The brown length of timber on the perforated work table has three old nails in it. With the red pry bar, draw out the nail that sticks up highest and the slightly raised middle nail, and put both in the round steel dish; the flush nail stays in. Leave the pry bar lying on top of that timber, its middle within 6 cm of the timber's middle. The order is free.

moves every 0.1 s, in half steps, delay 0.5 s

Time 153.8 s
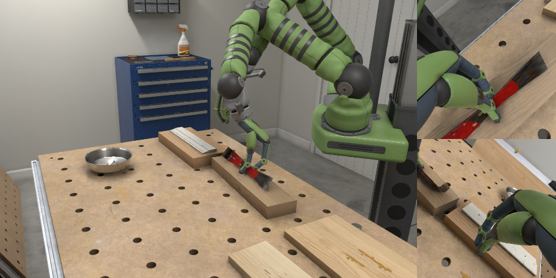C520 R518596570492599491432488428000t515540645i525547645m506548645e590483647 L531614497477595477404474492001t519473647i523455639m507460636e543507588

hold
hold
hold
hold
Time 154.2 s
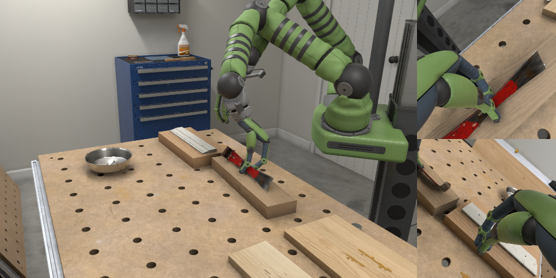C520 R518596570492599491432488428000t515540645i525547645m506548645e590483647 L531613497477595477404474492001t518473647i521455639m506460636e543507588

hold
hold
hold
hold
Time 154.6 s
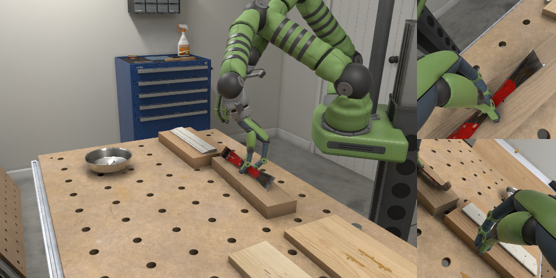C520 R518596570492599491432488428000t515540645i525547645m506548645e590483647 L531613497477595477404475492000t518472647i519455639m505460636e543507589

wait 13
Rm500498499
hold
hold
hold
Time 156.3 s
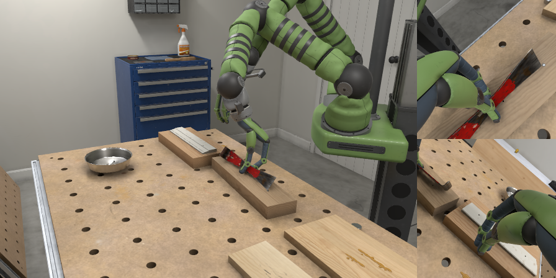C520 R518596570492599491432488428000t515540645i525547645m506548645e590483647 L531613497477595477404475492000t518472647i519455639m505460635e543507589

Lt500478498i501508496m500505495
L505498502t500489500i500504498m500503497
L508498504t500501500i499500500m500501500
L510496505i499500499m500501499
L510496505t500502500i499499499m500500499
L510494505t500501500i500498500m500498499
L511494507t500503500i500497500m500497499
L513492506t498505500i501490503m500487504
L513492506t497505500i502489503m501483506
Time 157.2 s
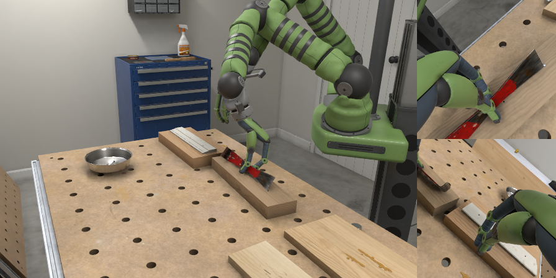C520 R518596570492599491432488428000t515540645i525547645m506548645e590483647 L531613497477595477404475492004t518474647i519453640m505458637e543507589

L512488504t497502500i503490503m501481507
L513486506i503492502m501488505
L510476505m501491505
L510466505i501500501
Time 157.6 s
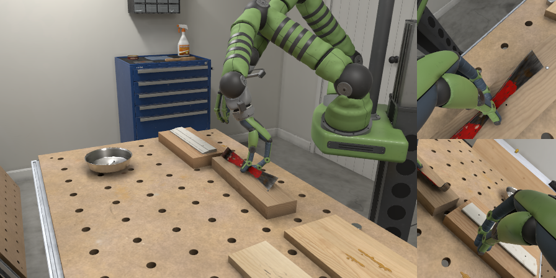C520 R518596570492599491432488428000t515540645i525547645m506548645e590483647 L533613498477595478404475491010t518477647i519450640m505455636e544506589

L505448502m500499501
L507436502i500502500m500504499
L512428491
L523426481m500504499
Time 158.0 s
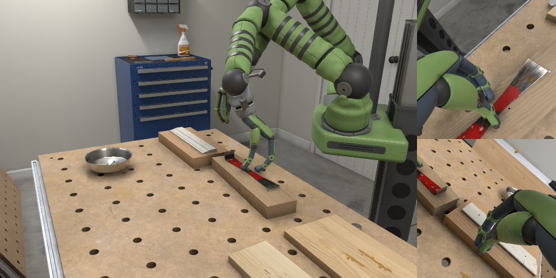C520 R518596570492599491432488428000t515540645i525547645m506548645e590483647 L534611499477595478404475492028t515480647i522437643m506437643e545505590

L535418468
L543410461
L543408461
L539416462
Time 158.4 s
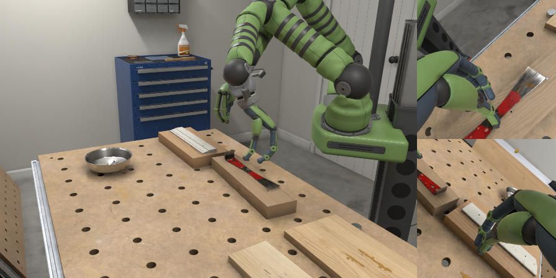C520 R518596570492599491432488428000t515540645i525547645m506548645e590483647 L536601499477595478404475492027t515480647i523438644m507437645e550500592

L533428469
L527444475
L518464485
L511482494
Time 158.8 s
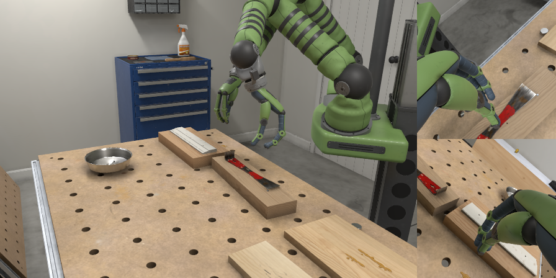C520 R518596570492599491432488428000t515540645i525547645m506548645e590483647 L542587493477595478404474491026t515480647i523438644m506438644e555494590

hold
hold
hold
hold
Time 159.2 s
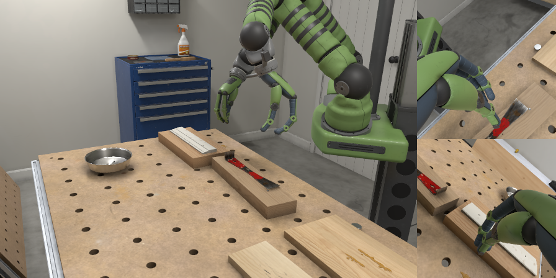C520 R518596570492599491432488428000t515540645i525547645m506548645e590484647 L546577488477595478404474491026t515480647i523438644m506438644e557490588

Ri499498499
hold
hold
hold
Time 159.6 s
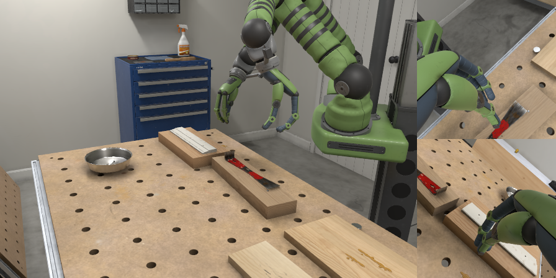C520 R518596570492599491432488428000t515540645i525547645m506548645e590484647 L546576488477595478404475492026t515480647i523438644m506438644e557490588

L503498501
hold
hold
hold
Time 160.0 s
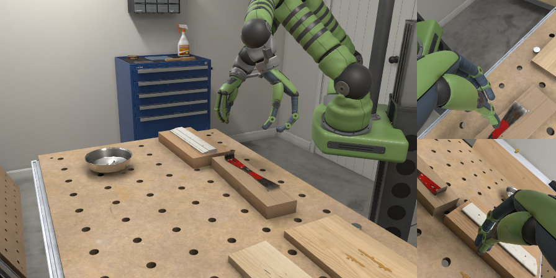C520 R518596570492599491432488428000t515540645i524547645m506548645e590483647 L546576488477595478404475491026t515480647i523438644m506438644e557490588

hold
L503498501
hold
hold
hold
hold
hold
hold
hold
hold
hold
hold
hold
hold
hold
hold
hold
hold
hold
hold
hold
hold
hold
hold
hold
hold
hold
hold
hold
hold
hold
hold
hold
hold
hold
hold
Rt499492498
hold
hold
hold
hold
Ri500498500
hold
hold
Ri499499499m500499500
hold
hold
Ri499498499m500498499
hold
hold
hold
hold
hold
hold
hold
hold
hold
hold
hold
hold
hold
hold
Rm500498499
hold
hold
hold
hold
hold
hold
hold
hold
hold
hold
hold
hold
hold
hold
hold
hold
hold
hold
hold
hold
hold
hold
hold
hold
hold
hold
hold
hold
hold
hold
hold
hold
hold
hold
Rt498492498
hold
hold
hold
hold
hold
hold
hold
hold
hold
hold
hold
hold
hold
hold
Rt499491498
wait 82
done
